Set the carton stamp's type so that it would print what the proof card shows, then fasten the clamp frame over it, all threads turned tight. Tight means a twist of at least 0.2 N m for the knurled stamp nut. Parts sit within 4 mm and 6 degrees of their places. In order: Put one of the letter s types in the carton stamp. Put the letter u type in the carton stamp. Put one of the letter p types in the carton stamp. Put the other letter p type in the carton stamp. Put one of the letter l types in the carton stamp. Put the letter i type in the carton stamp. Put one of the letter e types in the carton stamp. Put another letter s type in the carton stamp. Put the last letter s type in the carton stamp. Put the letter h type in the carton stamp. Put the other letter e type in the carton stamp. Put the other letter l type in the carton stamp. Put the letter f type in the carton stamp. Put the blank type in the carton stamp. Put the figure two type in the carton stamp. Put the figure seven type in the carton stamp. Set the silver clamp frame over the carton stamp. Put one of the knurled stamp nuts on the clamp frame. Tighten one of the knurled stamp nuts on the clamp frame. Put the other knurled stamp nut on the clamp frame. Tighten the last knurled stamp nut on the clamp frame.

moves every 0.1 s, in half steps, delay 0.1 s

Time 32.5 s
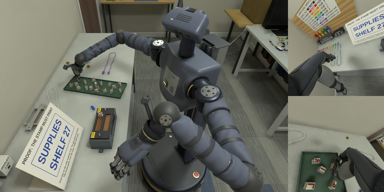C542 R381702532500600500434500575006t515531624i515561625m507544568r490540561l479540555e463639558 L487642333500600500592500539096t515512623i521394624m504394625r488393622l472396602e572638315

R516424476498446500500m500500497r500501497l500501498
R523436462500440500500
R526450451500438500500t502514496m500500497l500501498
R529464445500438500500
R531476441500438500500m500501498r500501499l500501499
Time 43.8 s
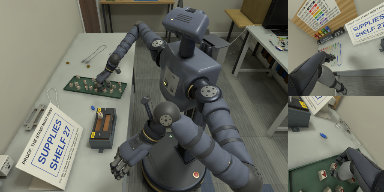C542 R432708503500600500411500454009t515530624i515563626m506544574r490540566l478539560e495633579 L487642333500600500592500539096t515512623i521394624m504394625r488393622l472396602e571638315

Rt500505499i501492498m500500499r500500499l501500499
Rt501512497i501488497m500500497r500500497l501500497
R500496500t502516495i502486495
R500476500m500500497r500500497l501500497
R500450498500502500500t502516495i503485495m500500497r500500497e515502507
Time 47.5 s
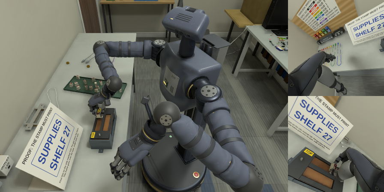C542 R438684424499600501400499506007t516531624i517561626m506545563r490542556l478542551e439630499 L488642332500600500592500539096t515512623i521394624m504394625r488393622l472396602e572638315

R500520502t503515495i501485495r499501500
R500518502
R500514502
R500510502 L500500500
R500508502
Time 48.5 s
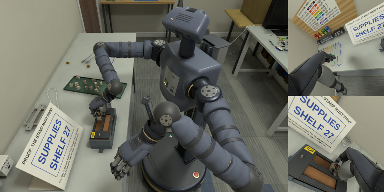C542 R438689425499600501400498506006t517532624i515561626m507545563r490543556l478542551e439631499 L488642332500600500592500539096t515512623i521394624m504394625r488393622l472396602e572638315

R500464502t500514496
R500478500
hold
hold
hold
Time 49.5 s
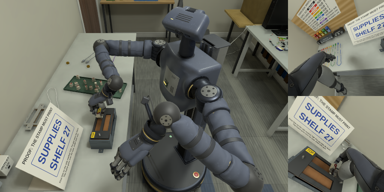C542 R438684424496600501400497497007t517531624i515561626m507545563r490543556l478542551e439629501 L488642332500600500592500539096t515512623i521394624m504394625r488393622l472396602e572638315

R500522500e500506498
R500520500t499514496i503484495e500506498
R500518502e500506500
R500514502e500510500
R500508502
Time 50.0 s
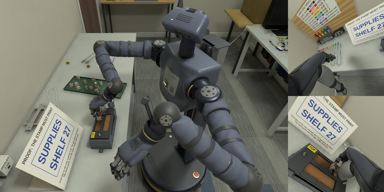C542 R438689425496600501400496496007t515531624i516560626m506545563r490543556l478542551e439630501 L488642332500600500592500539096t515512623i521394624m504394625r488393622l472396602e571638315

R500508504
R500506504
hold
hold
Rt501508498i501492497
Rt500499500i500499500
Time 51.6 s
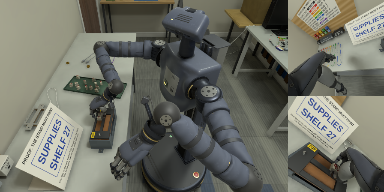C542 R438690425496600501400496496014t515526624i515568625m507543570r490540563l478539556e439631502 L487642332500600500592500539096t515512623i521394624m504394625r488393622l472396602e571638315

R492456521500488500500m500500502r500500502l500500502
R477456552500470500500
R464466584500456500500m500500502e526482644
R454482607500448500500e548494672
R452494613502442500500e569510676
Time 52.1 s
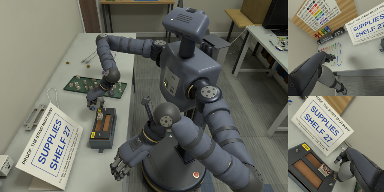C542 R433680435496600501403496477013t515527624i515567625m507543573r490540566l478539560e442626520 L488642332500600500592500539096t515512623i521394624m504394625r488393622l472396602e571638315

R454500611502440500500e585516661
R455500603502440500500
R457500594500444500500
R458498590500444500500
R460500590500446500500
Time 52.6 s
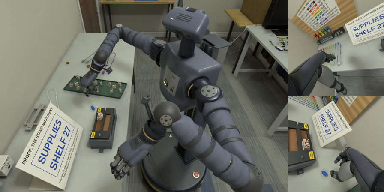C542 R421680463496600500428497431013t515527624i515567625m507543573r490540566l478539560e462630558 L488642333500600500592500539096t515512623i521394624m504394625r488393622l472396602e572637315

R458500592502446500500
R458500592502444500500
R458500592502442500500
R459502594502440500500
R457502596502438500500
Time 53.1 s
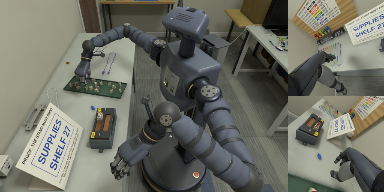C542 R410680487497600500470499404013t515527624i515567625m507543574r490540566l478539560e472632567 L488642333500600500592500539096t515512623i521394624m504394625r488393622l472396602e572637315

R455504601502438500500e469496475
R455508601502438498500e457494466 Le498502498
R455522599502440498500e447500451
R457538594504442500500e438506438
R465558576504448500500
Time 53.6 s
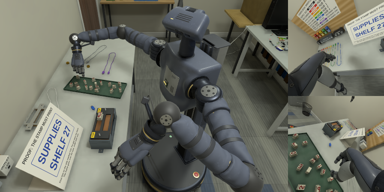C542 R399682514499600498525499403013t515527624i515567625m507543574r490540566l478539560e464633559 L488642333500600500592500539096t515512623i521394624m504394625r488393622l472396602e572638315

R475574555504454500500
R487572529504468500500
R495556511504482500500
R500532502504492500500
hold
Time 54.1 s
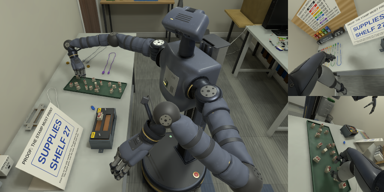C542 R393698527500600499556499417013t515527624i515567625m507543574r490540566l478539560e452639545 L487642332500600500592500539096t515512623i521394624m504394625r488393622l472396602e571638315

hold
hold
hold
R500518502
R500536502
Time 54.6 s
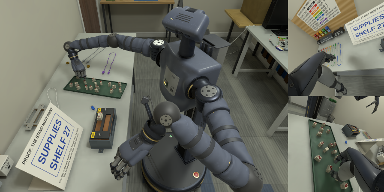C542 R393700527500600500557500418013t515527624i515567625m507543574r490540566l478539560e452639544 L487642332500600500592500539096t515512623i521394624m504394625r488393622l472396602e571638315

R500540500
R500532500
R500518500
hold
hold
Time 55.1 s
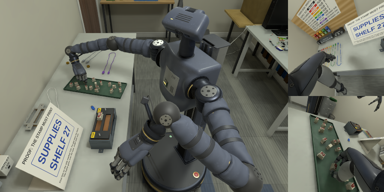C542 R393708527500600500557500418013t515527624i515567625m507543574r490540566l478539560e451643542 L487642333500600500592500539096t515512623i521394624m504394625r488393622l472396602e571638315

hold
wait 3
R502498502
hold
hold
hold
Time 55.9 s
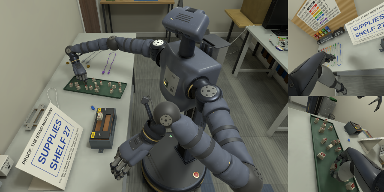C542 R393707527500600500557500418013t515527624i515567625m507543574r490540566l478539560e451643543 L488642333500600500592500539096t515512623i521394624m504394625r488393622l472396602e571638315

Rt500505500i500495500
hold
Rt500505500i500495500
R500500500t500502500i500499500
Rt501505498i501495498r500500499
Rt501510497i502489497m500500497r500500497l501501498
Rt501514495i502486495
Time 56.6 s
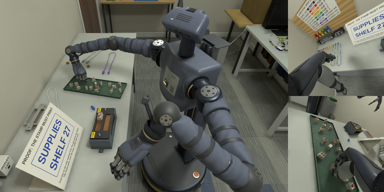C542 R393707527500600500557500418007t515531624i516562625m507543574r490540566l478539560e451643542 L488642333500600500592500539096t515512623i521394624m504394625r488393622l472396602e571638315

Rt501513496m500500497r500500497l501501497
R500486500t501513496m500500497r500500497
R500462500i502487496m500500497l500500498
R502434496500510500500m500500497r500500497l500500498
R507410485500524500500e531454549
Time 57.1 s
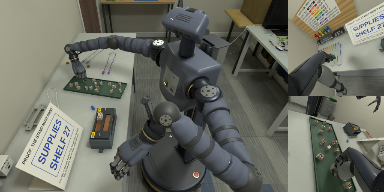C542 R393702527500600500556500417006t515532624i515561625m507543568r490540561l479540556e452641543 L487642333500600500592500539096t515512623i521394624m504394625r488393622l472396602e571638315

R517404464500540500500m500500497r500501497l500501498
R530416435500552498500
R540436412498556498500m500500497r500501498l500501498
R545460397498560500500
R544478391498562500500
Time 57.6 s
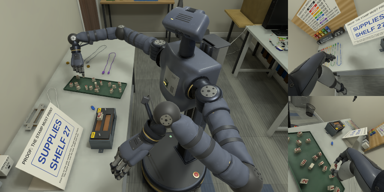C542 R400681512500600501518501402006t515532624i515561625m507544564r490541558l478541553e464633559 L488642333500600500592500539096t515512623i521394624m504394625r488393622l472396602e571638315

R544492393498564500500m500501499r500501499l500501498
R545498397498562500500
R543500400498560500500e511492505
R541500402498560500500r500501499e493488495
R539500404498558500500e480488484
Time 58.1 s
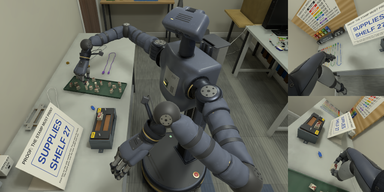C542 R411680485500600501462501407006t515532624i515561625m507545563r490542556l478542551e472632566 L488641333500600500592500539096t515512623i521394624m504394625r488393622l472396602e571638315

R539502406498558498500
R539500406500558498500
R539500406500558500500
R541500400500560500500
R544500393498562500500e417472381
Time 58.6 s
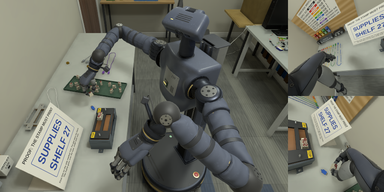C542 R422680460500600501421501439006t515532624i515561625m507545563r490543556l478542550e461628556 L487642333500600500592500539096t515512623i521394624m504394625r488393622l472396602e571638315

R546500387498562500500
R547498385500562500500
R546500389500558500500
R543502400500550500500e471490336
R533508425500536500500
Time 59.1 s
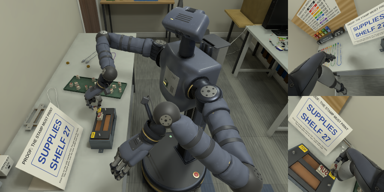C542 R434680430500600500401500489006t515532624i515561625m507545563r490543556l478542550e441623516 L487642332500600500592500539096t515512623i521394624m504394625r488393622l472396602e571638315

R522516452500522500500
R510514479
R503506494500502500500
R500500500
hold
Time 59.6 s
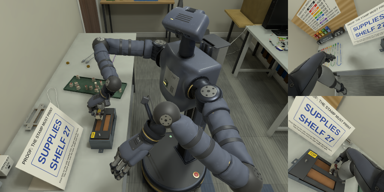C542 R438682421500600500400500503006t515532624i515561625m507545563r490543556l478542550e440624497 L487642333500600500592500539096t515512623i521394624m504394625r488393622l472396602e571638315

hold
R500504500502500504500
R500510498
R502516498502502504500
R500520500
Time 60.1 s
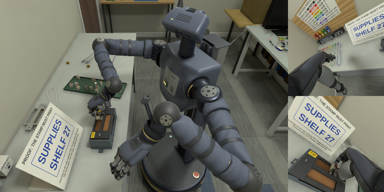C542 R438684421498600501400498503006t515532624i515561625m507545563r490543556l478542550e440624496 L488642333500600500592500539096t515512623i521394624m504394625r488393622l472396602e571638315

R500522500
R500522502
R500518504
R500514504
R500510502
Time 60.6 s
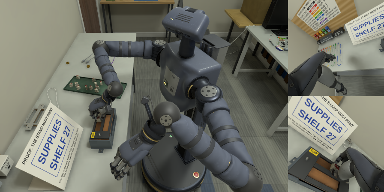C542 R438689421497600502400497504006t515532624i515561625m507545563r490543556l478542550e440627495 L487642332500600500592500539096t515512623i521394624m504394625r488393622l472396602e571638315

R500508502
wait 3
Rt500507498i501493498
Rt499500500i500499500
Rt500498500i500501500
Rt500497500i500503500
hold
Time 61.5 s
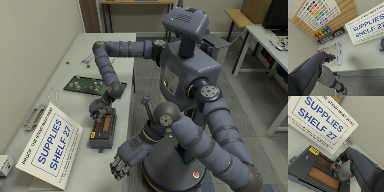C542 R438690421497600502400497504009t515530624i515563625m507545563r490543556l478542550e439628495 L488642332500600500592500539096t515512623i521394624m504394625r488393622l472396602e571638315

hold
Ri500502500m500500503r500499504l501498503
Rt500499500m499499506l500499503
R500496500m499500507r500497504l501498505
R500492500m500500506r500499505l500499503
R500480500500498500500m500500505r500499505l501498503
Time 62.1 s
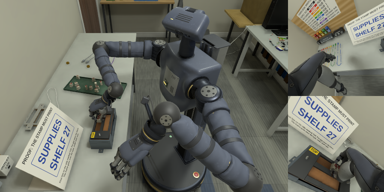C542 R438690421498600502400497504012t515528624i515567625m506544568r490541560l478540554e440628495 L488642332500600500592500539096t515512623i521394624m504394625r488393622l472396602e571638315

R500464502r500500504l501499503e503472506
R488456523500492500500
R465456560500482500500m500500501r500500501
R446470591500474498500m500500501r500500501l500500501
R434486611500468498500e529500656
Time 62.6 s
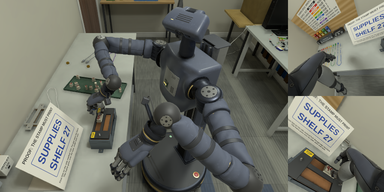C542 R435681427497600502400497497013t515527624i515567625m506543573r490540565l479539558e440623505 L488642332500600500592500539096t515512623i521394624m504394625r488393622l472396602e571638315

R431496617500466500500e545508662
R433500617500464500500l500501501e561516657
R434500615500462498500e571520638
R432500615500460498500e578522621
R431498617500460500500e578522601
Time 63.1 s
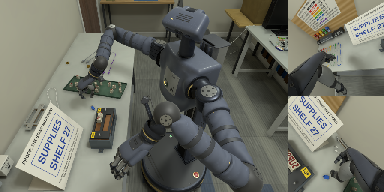C542 R417680457499600501406499466013t515527624i515567625m506543574r490540566l479539559e453625545 L488642332500600500592500539096t515512623i521394624m504394625r488393622l472396602e571638315

R431500617500460500500e570520578
R431500617500460500500e558518557
R431502617500462500500e544516540
R433510617500462500500e526512522
R432524613500464500500e509508507
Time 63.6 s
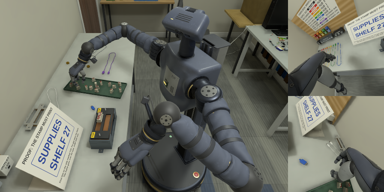C542 R399680488500600500424500435013t515527624i515567625m506543574r490540566l479539560e469630564 L488642333500600500592500539096t515512623i521394624m504394625r488393622l472396602e571638315

R441548598500466500500
R455570575500470500500
R472576547500476502500
R488566521500486502500
R497544506502494502500
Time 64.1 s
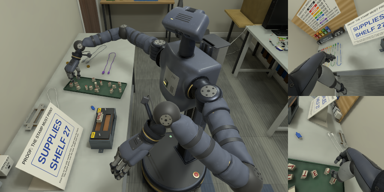C542 R385694511500600499445500416013t515527624i515567625m506543574r490540566l479539560e468634563 L487642333500600500592500539096t515512623i521394624m504394625r488393622l472396602e571638315

R500518500
hold
R502500500500500500500
R500500500
hold
hold
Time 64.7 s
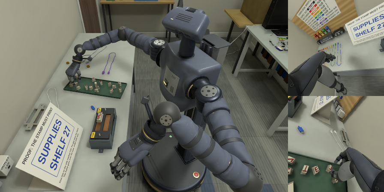C542 R384699511500600500448500415013t515527624i515567625m506543574r490540566l479539560e467635562 L488642333500600500592500539096t515512623i521394624m504394625r488393622l472396602e571638315

hold
R502518500
R502536500500498500500
R500542500
R498532500
R500518500
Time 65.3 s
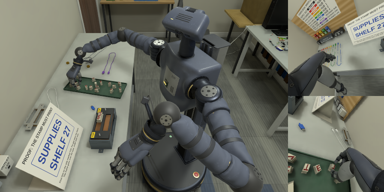C542 R385705511500600500448500414013t515527624i515567625m506543574r490540566l479539560e466637561 L487642333500600500592500539096t515512623i521394624m504394625r488393622l472396602e571638315

hold
hold
R500498500
Rt500503500i500496500
hold
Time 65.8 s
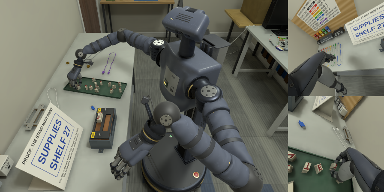C542 R385708511500600500448500414013t515528624i515567625m506543574r490540566l479539560e466638561 L488642333500600500592500539096t515512623i521394624m504394625r488393622l472396602e571638315

Rt500503500i500495500
Rt500503500i500495500
Rt500499500i500499499
Rt501505499i501495498m500500499r500500499l500500499
Rt501511497i502490496m500500497r500500497l500500497
Rt502514496i502488496
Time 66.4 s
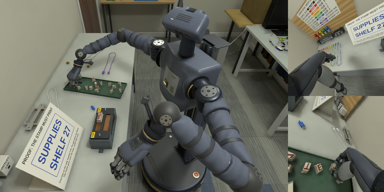C542 R385708511500600500448500414008t515529624i516562625m506544574r490540566l479539559e466638561 L488642333500600500592500539096t515512623i521394624m504394625r488393622l472396602e571638315

R500496500t501513496m500500497r500500497l501500497
R500476500i501488496m500500497r500500497
R502452498500502500500m500500497r500500497l501501498
R505424491500508500500m500500497r500500497l500500498
R512406481500516500500m500500497r500500497l500500498e518470516 Le500500498
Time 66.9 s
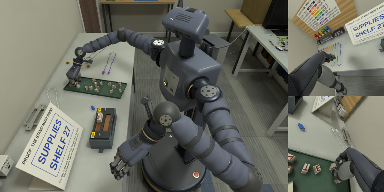C542 R385703511500600500448500415006t515531624i516561625m507544569r490540561l479540555e466637562 L487642333500600500592500539096t515512623i521394624m504394625r488393622l472396602e571638315

R526406455500522500500
R541422428500528498500m500500497r500501498l500501498
R553446407500532498500
R559468396500534498500
R562486392500534498500m500501498r499501499l500501499
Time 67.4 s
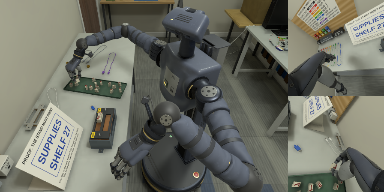C542 R393682497500600500431500428006t515531624i516561625m507544565r491541558l479541552e470631565 L488642333500600500592500539096t515512623i521394624m504394625r488393622l472396602e571638315

R562496390500534500500
R562500390498536500500e453480454
R562500390498538498500r500501499
R562500390500538498500
R562502390500536498500
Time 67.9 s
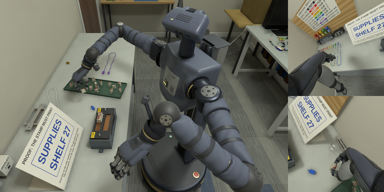C542 R410680468500600500412500453007t515531624i516561625m507545563r490542557l478542551e460627555 L488642333500600500592500539096t515512623i521394624m504394625r488393622l472396602e571638315

R560500390500536500500e431478384
R562500390500536500500e437474367
R564500390500534500500e448476354
R562500392500532500500e462484351
R557500398500528498500e477492358
